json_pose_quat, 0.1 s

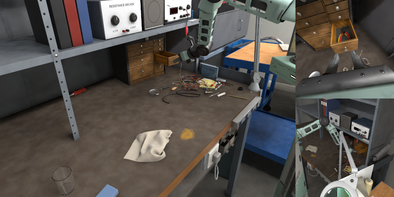R 533 -757 151, 50 -70 -52, -81 -58 0, 38. Camera 745 462 540, -1 -89 -47, -100 4 -4
{"arm": {"position": [0.533, -0.757, 0.151], "rotation": [0.225, 0.775, -0.398, 0.436], "gripper": 0.038}}

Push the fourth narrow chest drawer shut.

{"arm": {"position": [0.535, -0.760, 0.149], "rotation": [0.225, 0.774, -0.398, 0.438]}}
